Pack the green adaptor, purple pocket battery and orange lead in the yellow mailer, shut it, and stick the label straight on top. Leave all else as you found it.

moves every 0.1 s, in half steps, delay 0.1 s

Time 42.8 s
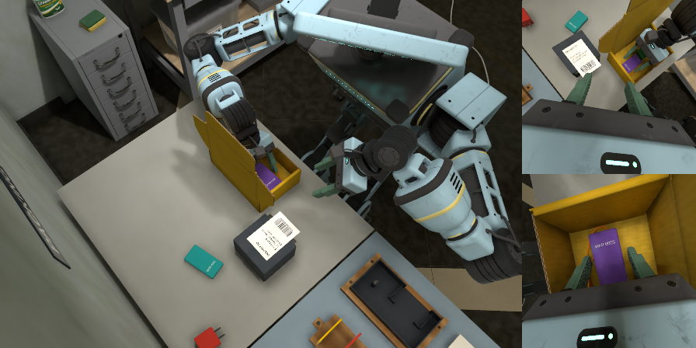C561 R505776391534586463426500433064e456746481 L533722362439579506510501599060e620715316

hold
hold
hold
hold
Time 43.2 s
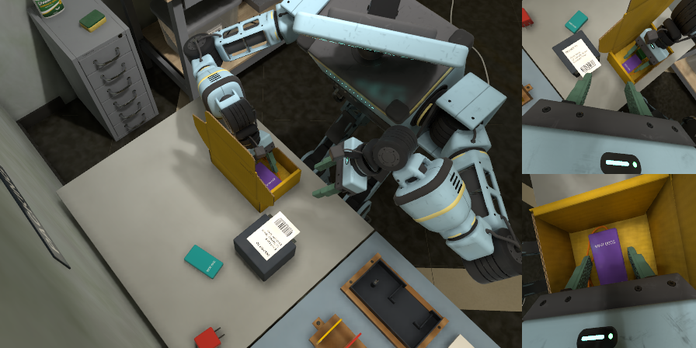C561 R505776391534586463426500433064e456746481 L533722362439579506510500599060e620715316

R502470500
R502438500
R502410500e489448481
R502400500
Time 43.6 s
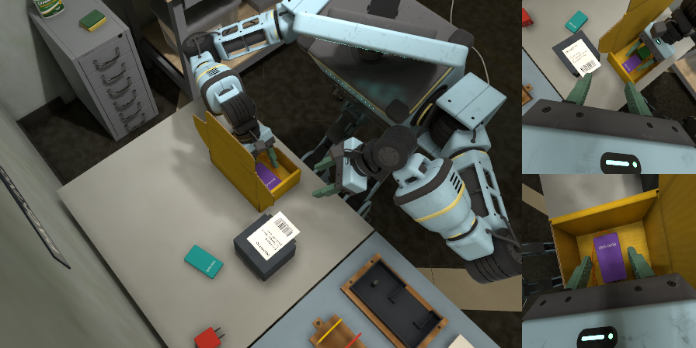C561 R506768392534586463426500433064e455743480 L533722362439579506510501599060e620715316

R500408500
R500430500
R500462500
R502488500
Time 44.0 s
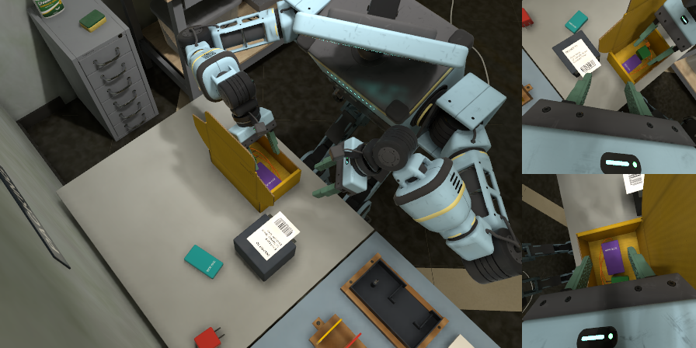C561 R505750392533587463426500433064e454732476 L533722362439579506510501599060e620715316

hold
R500500500
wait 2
B497498500
B489491500
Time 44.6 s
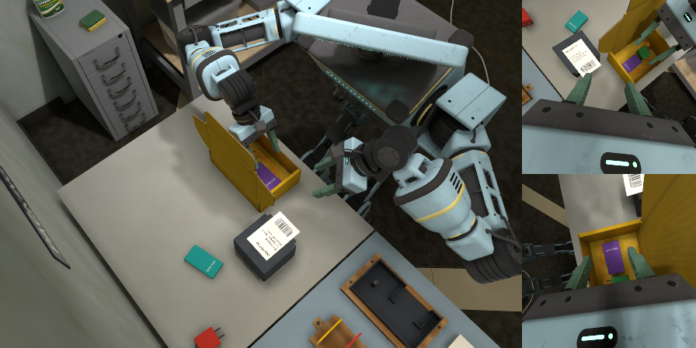C561 R506749392534587463426500433064e454731475 L533722362439579506510500599060e620715316

B477483500
B467476500
B461472500
B460471500
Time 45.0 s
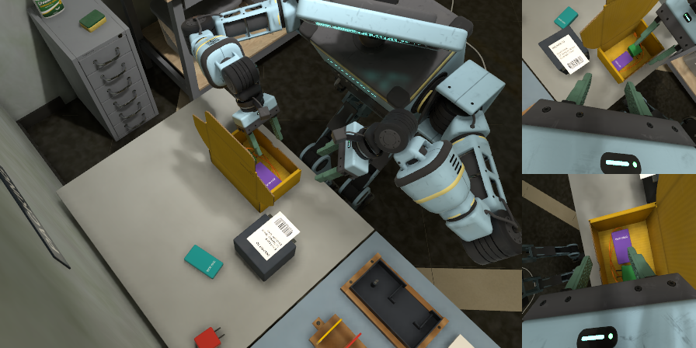C561 R508749405534587463426500433064e456731486 L536722375439579506510500599060e622715326

B464474499
B472481499
B484489500
hold
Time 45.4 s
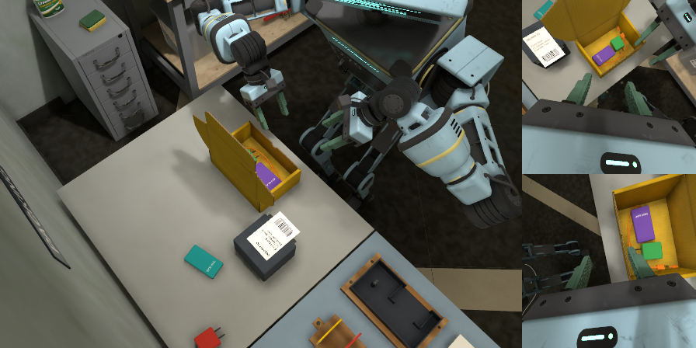C561 R512749423533586462426499433064e460731505 L540721393439579506510501599060e626715345

hold
hold
hold
hold
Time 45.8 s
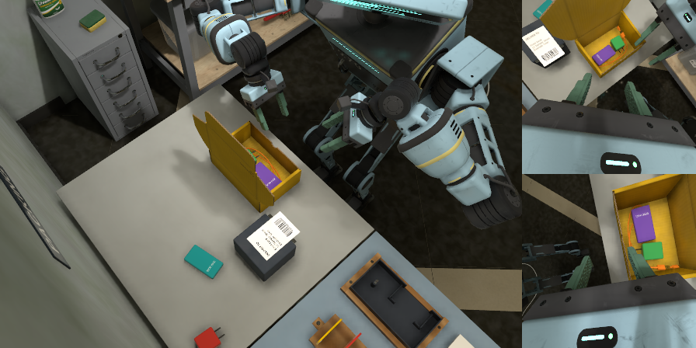C561 R512750422534587463426500433064e460731506 L539722392439579506510500599060e626715347

hold
hold
hold
hold
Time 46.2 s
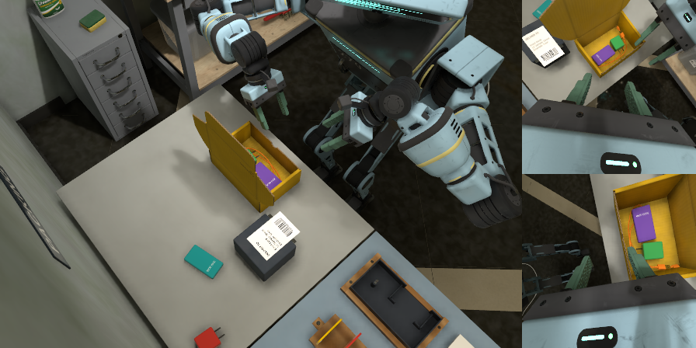C561 R512749422534587463426500433064e460731506 L540722392439579506510500599060e626715347

R491478489496500500490 L487500481500510498476
R482456475492502500500 L473500460498520496500
R474436464488504499500 L462502442498528496500
R469420458484504497500 L456502433498532496500
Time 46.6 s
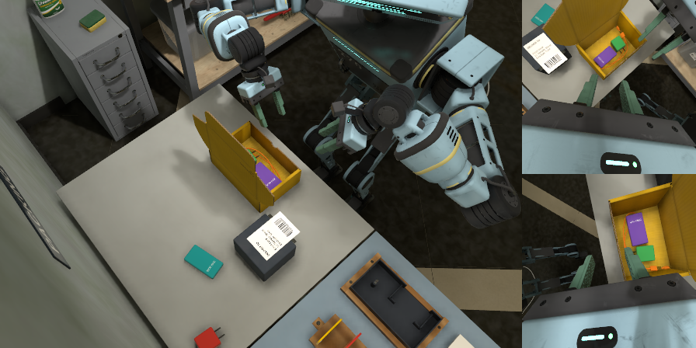C561 R510743419533585459425497433054e460729505 L536722387441580511520501598036e625716347

R469412456482506497500 L451502427498534496500
R471412458484508497500 L449502427498536494500
R469412458486510495500 L450504429498536494500
R467410458486510493500 L448506431496536496500
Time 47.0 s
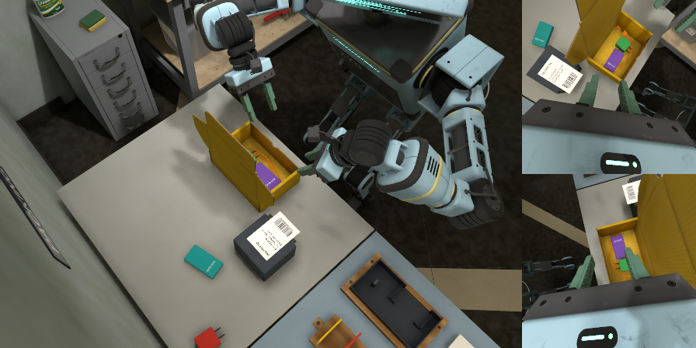C561 R503724409533579448422491438054e461722501 L525722371450583525546500589036e618719347

R465414454486510493500 L446510433496536496500
R461422448487512491500 L446512437498534494500
R454432441489514489500 L453514449498528496500
R448446435489514489500 L464512462496522498500
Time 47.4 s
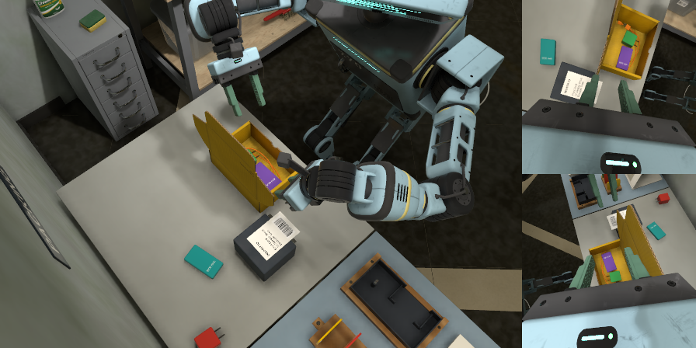C561 R494706398533571438416491446054e463714494 L514724357462585537568499574036e602717350

R442468429491514489500 L481506479496512498500
R439490428491516487500 L494500494
R442518429493514486500
R446542437495512490500
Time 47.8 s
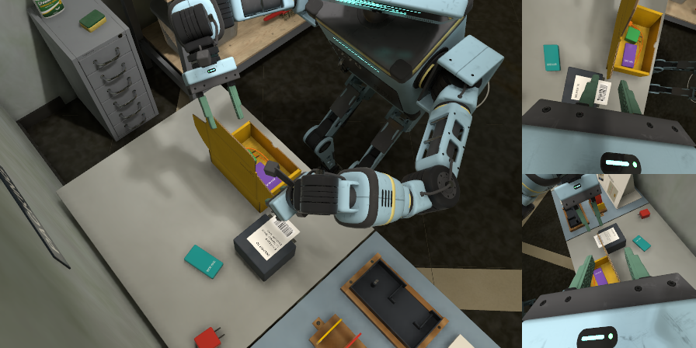C561 R482701383533564430411497455054e467710485 L510725354466586538573499568036e594715353

R459550452498508494500
R474544470
R487528487
hold
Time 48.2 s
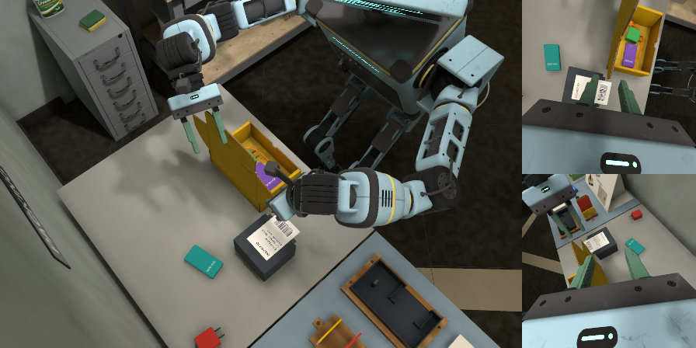C561 R474710374532562428409500459054e470713480 L510725354465586538573499568036e594715353

hold
R500500500
L500504500
R508500504 L494514506
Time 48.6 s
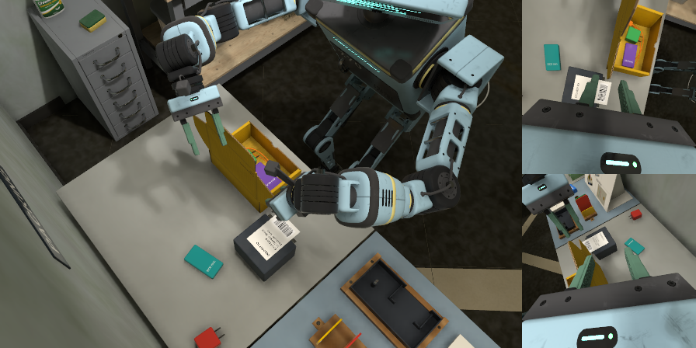C561 R474710374532561428409500459054e470714480 L510725354465586538573499568036e594715353

R517502509 L489526515502500500500
R519502511 L485534519
R515502511 L485536517
R510500505 L487534515
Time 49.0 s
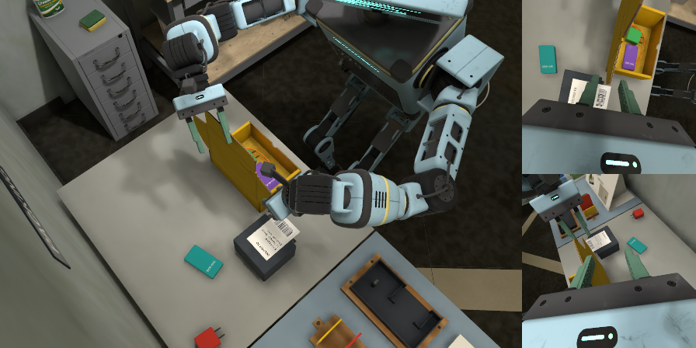C561 R477711376532562428409500459054e469715481 L508731357465586538573499568036e594718353

R504500502 L489528513
L495516508
hold
hold
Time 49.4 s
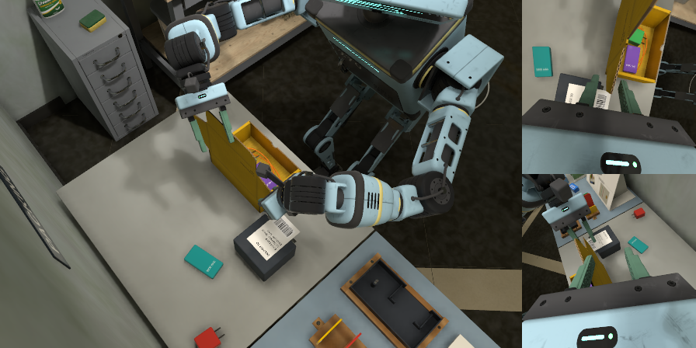C561 R478711376532562428409500459054e469716482 L506736359465586538573499568036e593721353

L500500500500502498464
hold
L500500500500500500500
hold
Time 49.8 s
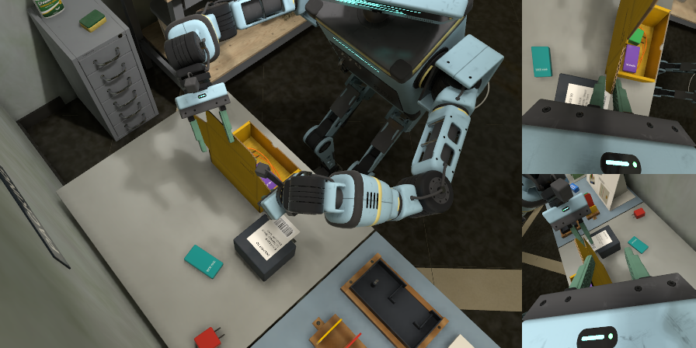C561 R478711376532561428409500459054e469716482 L506736359466586539573498568007e592721353

hold
hold
hold
hold
R508500507502498502500
